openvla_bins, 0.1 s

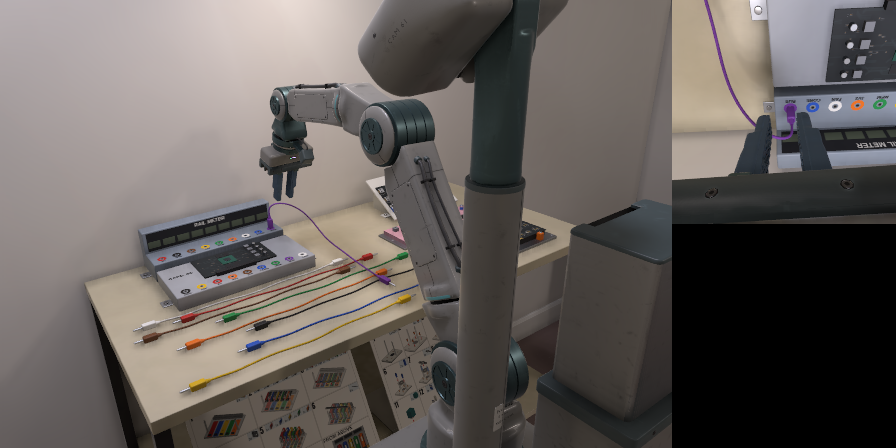R -122 -71 1265, -13 80 58, -81 26 -53, 22. Base. Camera 570, -5 -92 -39

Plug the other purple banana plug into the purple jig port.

140 130 119 117 130 120 51 128 128 128
